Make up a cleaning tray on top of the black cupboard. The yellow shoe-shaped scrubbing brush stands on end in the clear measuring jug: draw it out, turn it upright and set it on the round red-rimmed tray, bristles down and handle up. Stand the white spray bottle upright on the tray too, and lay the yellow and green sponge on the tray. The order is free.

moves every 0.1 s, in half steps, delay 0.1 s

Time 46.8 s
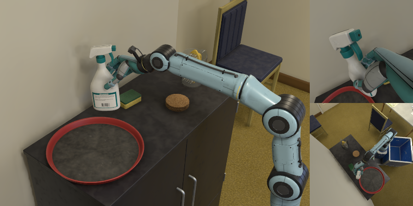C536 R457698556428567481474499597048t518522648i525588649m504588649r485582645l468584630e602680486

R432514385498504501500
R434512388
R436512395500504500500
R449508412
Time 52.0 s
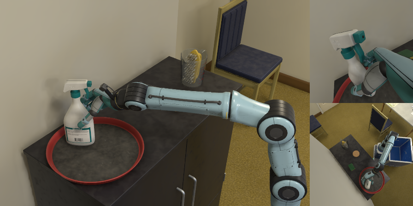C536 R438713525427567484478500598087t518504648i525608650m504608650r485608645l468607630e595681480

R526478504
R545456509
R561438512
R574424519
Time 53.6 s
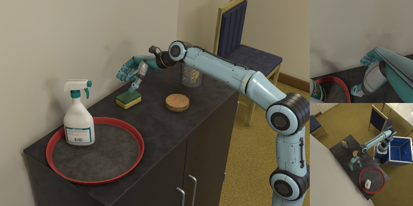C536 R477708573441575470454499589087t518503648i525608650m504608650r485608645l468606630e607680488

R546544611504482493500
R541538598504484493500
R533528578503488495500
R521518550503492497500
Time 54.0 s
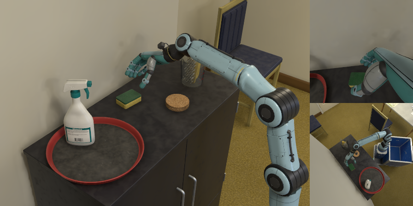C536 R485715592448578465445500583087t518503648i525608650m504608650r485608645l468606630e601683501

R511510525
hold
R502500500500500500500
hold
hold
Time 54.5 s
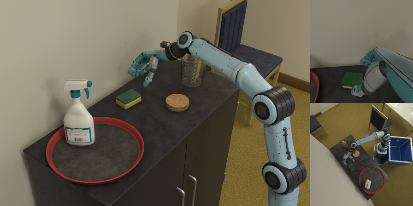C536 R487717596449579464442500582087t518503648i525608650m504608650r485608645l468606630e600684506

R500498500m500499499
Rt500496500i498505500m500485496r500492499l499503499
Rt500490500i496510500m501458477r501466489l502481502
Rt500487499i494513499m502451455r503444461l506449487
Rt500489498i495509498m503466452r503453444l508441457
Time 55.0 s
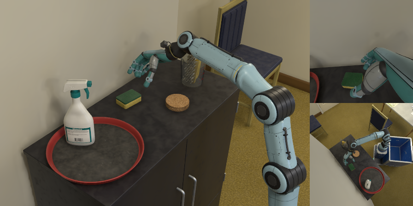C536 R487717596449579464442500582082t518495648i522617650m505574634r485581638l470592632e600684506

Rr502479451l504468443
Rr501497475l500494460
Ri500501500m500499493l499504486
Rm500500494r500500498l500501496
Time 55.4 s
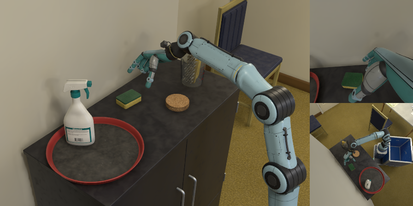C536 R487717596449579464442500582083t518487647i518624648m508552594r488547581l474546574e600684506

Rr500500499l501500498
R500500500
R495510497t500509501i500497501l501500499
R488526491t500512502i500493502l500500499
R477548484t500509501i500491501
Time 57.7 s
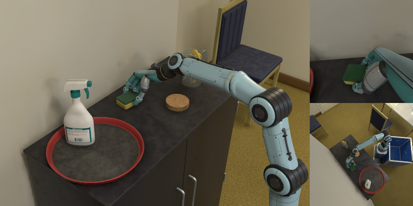C536 R479738591449579465443500582041t518515648i518594649m507552589r488548579l474546571e597685504

Rt500503500i500495500
Rt500504499
Ri500495500
Rt500505500
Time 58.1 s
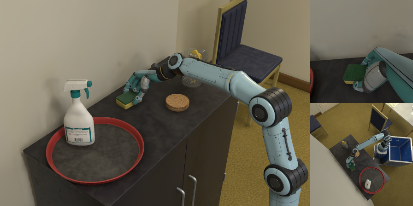C536 R479738591449579465443500582036t518518648i518592649m508552589r488548579l474546571e597685504

Rt500501500i500498500
Rt501506499i501493499m500500498r500500498l501500499
Rt500511498i501489498m500500496r500500496l501500497
R500488498t500512498i501488498
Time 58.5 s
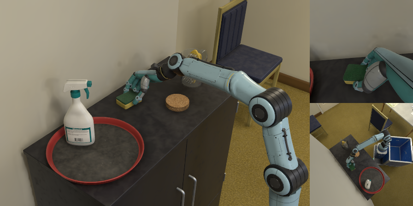C536 R479738591449579465443500582034t518519648i518591649m508552588r488548578l475547571e597685504

R501466496t500511499i501490499m500500496r500500496l501501497
R503446480500502500500t501510499i501491499m500500496r500500497l501501497
R502436455500504500500i501491499m500500496r500500497l501501497
R504442423500508500500i500493499m500500496r500500497l500500497
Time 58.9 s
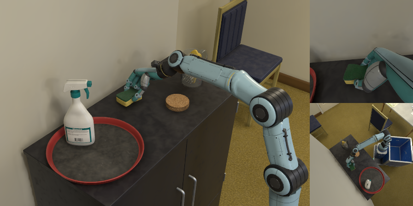C536 R479734590449579465443500582026t518525648i518585649m508552582r488548574l475547567e598685503

R503458398500510500500t500505499i500495499m500500496r500501497l500500497
R505472382500512500500t500504500i500497500m500501497l500501498
R505480376500514500500t500503500m500501500r499502499
R503480373500514500500t500503500i501498500m500500503r499501501l500500501
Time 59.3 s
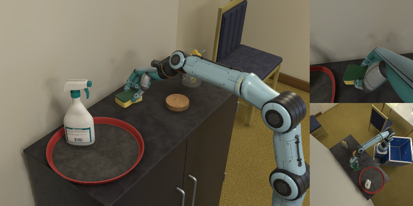C536 R479725574447578468448500585026t518525648i518585649m508552577r489549570l475548563e605681491

R501482373500514498500t500503500m500500504r500500503l500499503
R497486374500512498500i500497500m500500504r500499503l500499503
R493490373500514500500m500500503r500499503l501499503
R489496374500514500500t500504499m500499503r500500503
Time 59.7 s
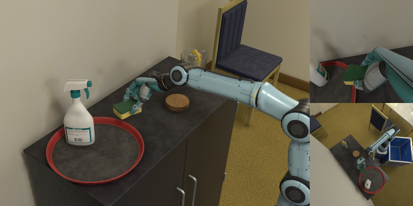C536 R480722551445579473456500590030t518522648i518587650m508552581r488549572l474548566e617678478

R482500375498514500500i500496499m500499503l501500502
R475504377498512500500r500500502l500500502
R469508378498514500500t500504500
R464512381500514500500m500501501
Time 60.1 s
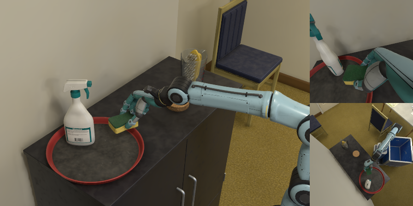C536 R477722529442579478464500593030t518522648i517588649m508551585r488549576l475547568e624678473

R460516382500514500500t500506499i501494499
R457520387500512500500m500500499r500500499l501500499
R456522391498512500500
R460520406498510501500
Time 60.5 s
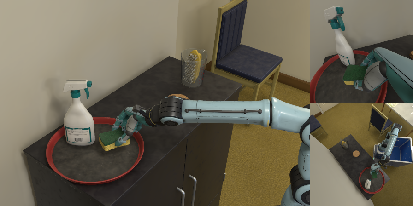C536 R470725508441579484473499596029t518523648i518587649m508552585r488548576l475547569e623679473

R468514427498508501500t500507499i500493499m500500498r500500498l500501498
R480510452i501493499m500500497r500501497
R489506475500502500500m500500497r500501497l500501497
Rm500501497
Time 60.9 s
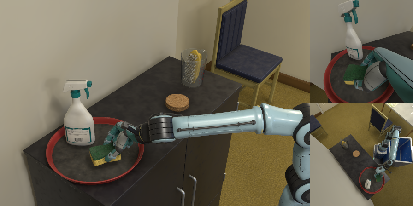C536 R464728494440579487478500598028t518523648i518586649m508552583r488549574l475548567e617679473

Rt500505500i500496500m500501499l500500499
Rt500504500m500500501l500500501
Ri500496500m500500502r500500501
Rt500504500i500496500m500500502r500499502l501499502
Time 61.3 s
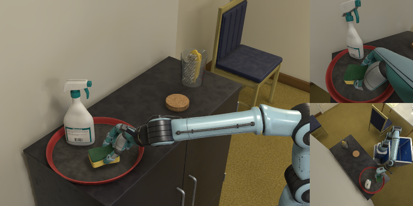C536 R463728493440579487479500598029t518523648i518587649m508552581r489549572l474548565e616679473

R500506500t500504500m500500503r500499503l501499502
R500518500i500496499
R500530500i501496499m500500502r499500502l500500502
R500536500m500500502
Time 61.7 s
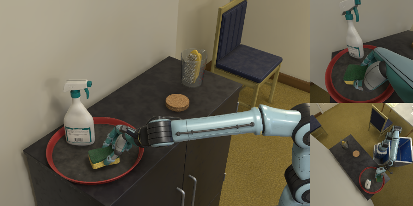C536 R463730493440579487478500598030t518522649i517588650m508552584r489548575l475547568e616679473

R500536500t500504499r500500501
R502536500
R500526500r500500501
R500514500m500500501
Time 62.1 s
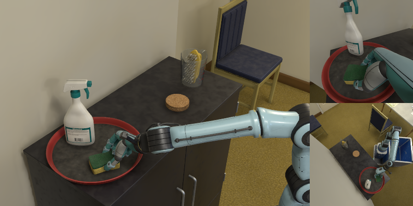C536 R463736493439579487478500598031t517522648i518588649m508552586r488548576l474547569e616679473

Rt500505500i500495500
Rt500506499i500494499m500500499r500500499
Rm500500498r500500498l501500499
Rm500500498
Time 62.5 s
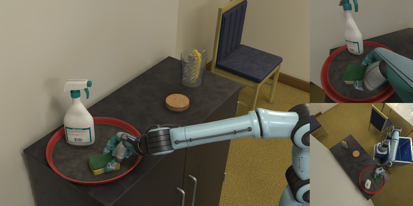C536 R463737493439579487478500598030t518522648i518587649m508552586r488548576l474547569e616680473

Rt500505500i500496500
Rt500504500
R500502500m500500501
Rr500500501l500500501
hold
Ri500496499
Rm500500501r500500501
hold
Rt500504500i501496500
R500500500t500499500i501501500m500500501l500500501
R500498500t500492500i500509500m500500502r500500501
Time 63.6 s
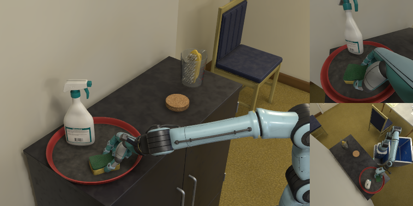C536 R463738493440579487478500598031t518522649i518589650m508552586r488548577l475547569e615680473

R502496500t500488500i500513500r500500502l500500502
R502494500t500489499i500511499
R502494500
R502490500t500498500i500502500
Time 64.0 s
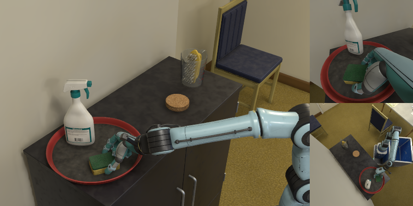C536 R464737493440579487478500598050t518509648i518602649m508552588r488548579l474547571e616680473

R510470500
R519446505
R538422513
R553414529500498498500
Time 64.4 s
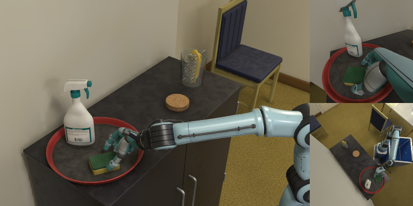C536 R466731493439578487478500598052t518508648i518603649m508552588r488548579l474547571e618679473

R565424556505492497500
R568446586508488494500
R570466605510486492500
R570472613510486492500
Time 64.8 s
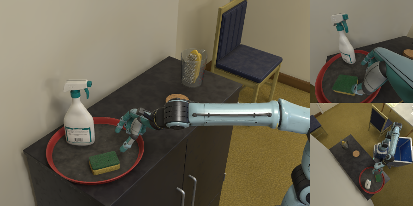C536 R477719504442580486474498596052t518508648i518603649m508552588r488548579l474547571e629679473

R572474613512486493500
R570476613512486493500
R570474613512486493500
R570474615512486493500
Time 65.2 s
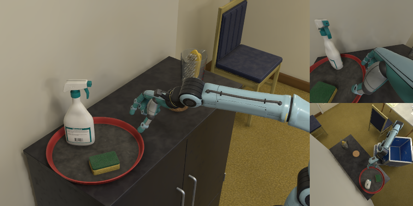C536 R490714525447584486464493593052t518508648i518603649m508552588r488548579l474547571e636679469

R570474615512486493500
R570474613512486493500
R570476613512486493500
R570476613512486493500
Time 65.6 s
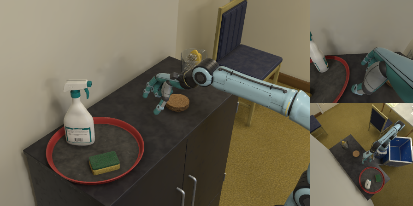C536 R502710545452587487456489589052t518508648i518603649m508552588r488548579l474547571e635679465

R570476613512486493500
R568476613512486493500
R568476613512486493500
R568476615512486493500
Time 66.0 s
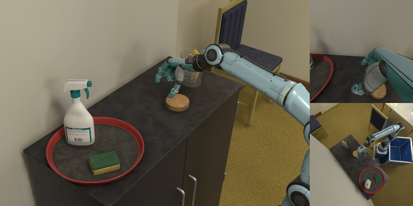C536 R515705566457589488447485584052t518508648i518603649m508552588r488548579l474547571e629678466

R570476613512486493500
R570476613512486493500
R570476613512486493500
R570476613512486493500
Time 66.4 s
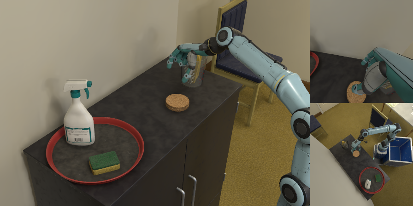C536 R528701586462592491439482577052t518508648i518603649m508552588r488548579l474547571e622678475

R570476613512486493500
R570476613510486494500
R568478613510486494500
R568478613510486494500
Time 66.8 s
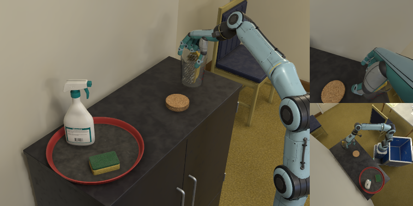C536 R540697607466594494432480570052t518508648i518603649m508552588r488548579l474547571e617679490

R567476610512486493500
R564478603510486494500
R552484584507490496500
R539488563507492497500
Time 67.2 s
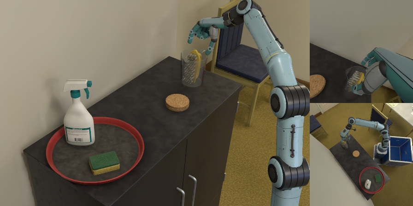C536 R552693626470595497425479562052t518508648i518603649m508552588r488548579l474547571e615683510

R521492534
R508498516502498499500
R501500502
hold
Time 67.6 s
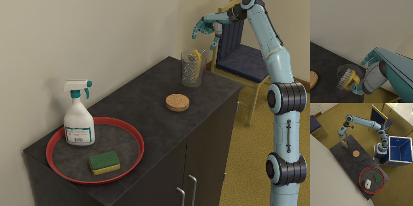C536 R556692633471596498423478560052t518508648i518603649m508552588r488548579l474547571e615687520

hold
R494512507494502499500t500501500i500499500
R491524512489502495500t500504500i500495500
R487536520483502494500t500508500i500492500
R487536520481502493500t500510500i500490500
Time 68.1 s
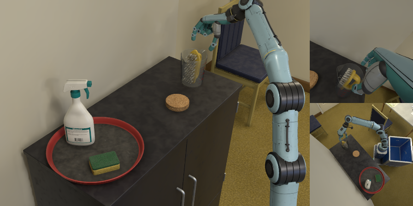C536 R555695634473596495423482561047t518511648i518600649m508552588r488548579l474547571e614688522

R488540518483502494500t500510500i500490500
R488542516485500494500t500510500i500489500
R489542510489500495500t500510500i500495500
R493542504t500503500i500494500
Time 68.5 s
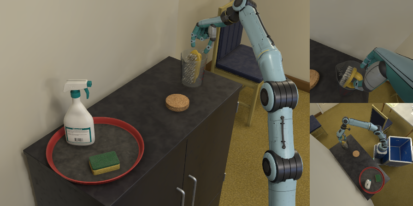C536 R553702637477596485423491563028t518524648i518587649m508552588r488548579l474547571e612692530

R494540499t500503500
R497532497t501505499i501492499r500500499l501500499
R497524497t500501500i500499500r500499500l501499500
Rt500501500
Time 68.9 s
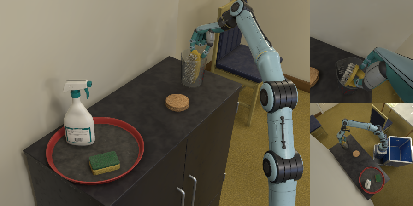C536 R552709637477596483423493563019t518529648i518580649m508552588r488548578l475547571e612692530

Rt500499500
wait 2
Rt500504500i500496500
Rt500508500i500492500
Rt500510500i500494500
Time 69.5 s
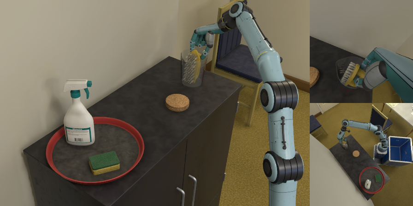C536 R552709636477596483423493563017t518531648i518580650m508552588r488547579l475546571e612691529

Rt500504500i501494500
Rt500504499i501492498
Rt501517494i503479493m500500497r500501497l500501498
Rt503531488i505469487m500500496r500500496l501500497
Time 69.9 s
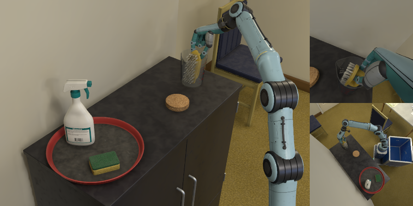C536 R552709636477596483423493563010t518535648i518575649m508552588r488547579l475546571e612691529

Rt504533487i506468486m500500496l501500497
R500486500t504535486i505465484m500500496r500500496l501501497
R500464500t505534486m500500496l501500497
R502438499t505533486i506467485m500500496r500500497l500500497
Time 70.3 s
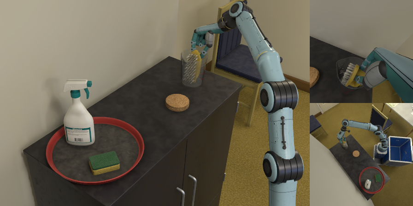C536 R552708637477596483423493563008t517537648i518574649m508552582r488548574l475547567e612691529

R505418497501500502500t505532488i506468487m500500496r500501497l500500497
R510406494505500505500t505530488i505469487m500500496r500501497l500501497
R513398489508500510500t505529489i505470488m500500497r500501497
R521394480511500515500t504527490i503472488m500501498r499501497l500501498
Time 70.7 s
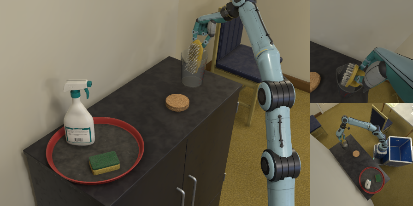C536 R553694636476596485423490563008t517537648i521574650m508552577r489548570l475547563e611694534

R531394474512500517500t504526491i504473490m500501498
R537396466516500518500t504525491i505474490m500501499r499502498l500501499
R535398457518498519500t504524492i505475491l500501499
R512418441521492515500r500502499l500501499
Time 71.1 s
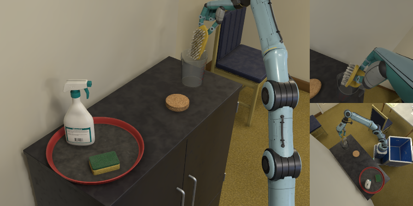C536 R558675632466594493425477562009t518537648i518574649m508553575r488550567l474549561e614693533

R475450422527484508500
R440480404531478499500
R422500395534476496500i502475490
R416510394534476494500
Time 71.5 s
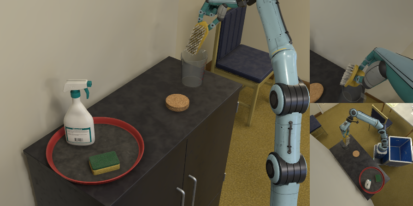C536 R552666618462592505420465549009t518537648i521574650m508553575r488551566l474550560e616685517

R416516394534476494500t504525491i503474490
R416522394534474494500
R418530396534474494500t504526491
R419538397534474494500i502473489
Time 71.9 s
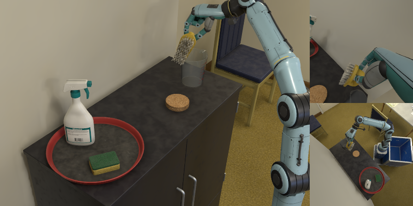C536 R537670600464591520413460528009t519537648i522574650m508553575r488551566l474550560e616679495

R421542399534474494500i501473489
R421546399534474494500t504527491
R420548401534474494500
R422550402534474494500
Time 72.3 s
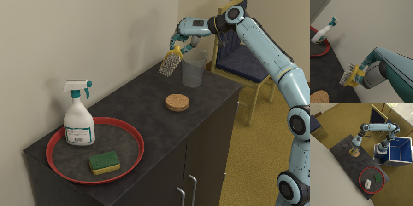C536 R523677583464587533408460505009t519537648i519574649m508553575r488551566l474550560e620678478

R422550402534474494500
R422550402534474494500
R420548401534474496500t504526491i504474490e534496471
R420550401534472496500
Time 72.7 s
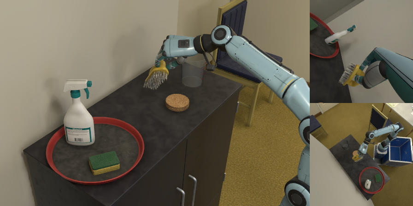C536 R509686565461580546408466482009t520537648i519574649m508553575r488551566l474550560e626678469

R420552401534472496500
R422550402534474496500
R422550404534474496500t500526491i504475491
R422550404534474496500
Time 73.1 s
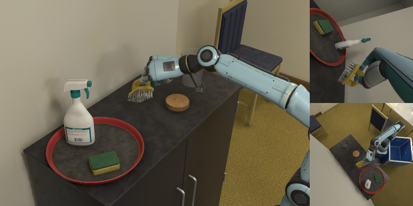C536 R495695548456570556411475461009t522536648i518574649m508553575r488551566l474550560e632678466

R420550403534472494500
R422550404534472496500
R425550408532474495500t500525491
R435542419528478496500
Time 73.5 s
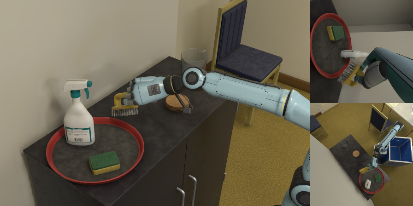C536 R481703532448559562418488443009t521537648i518574649m508553575r488551566l474550560e633678469

R447532436521482497500t499524492i504476491
R464520459515488499500
R480510479
R494502490502496500500
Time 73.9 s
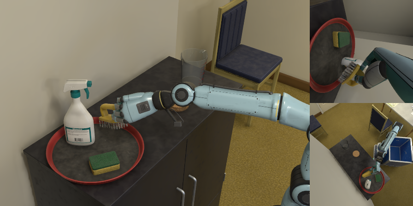C536 R472709521443552564424498435009t520537648i518574649m508553575r488551566l474550560e630678471

R499500498
hold
hold
R500516500
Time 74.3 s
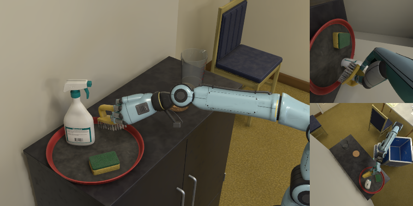C536 R472709520443552564425498434009t520537648i518574649m508553575r488551566l474550560e629678471

R500532498
R503546497
R506550493502500500500
R511546486503500503500
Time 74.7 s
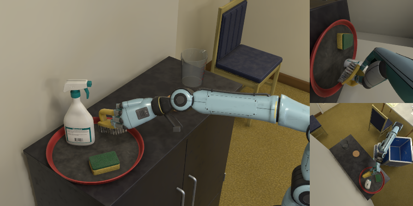C536 R472715520443552564425498434009t520537648i518574649m508553575r488551566l474550560e629678471

R515544479505500503500
R518540475505500503500t499524492
R518542475503500503500
R517538479503500503500
